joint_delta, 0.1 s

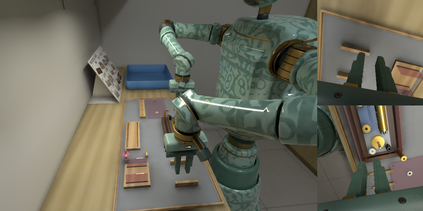R joints 101 25 -112 128 105 -84 39, 322 -76 127, 0 1 -100, 100 -1 0, 13. L joints 106 67 -116 118 110 -87 -12, 401 324 133, -1 0 -100, 100 3 -1, 20. Torso joints 339. Base. Camera 528 704 570, -11 -86 -49, -99 11 3

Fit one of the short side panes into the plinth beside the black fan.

R509611485522498495412500 L489437501454505523620500 B500500500
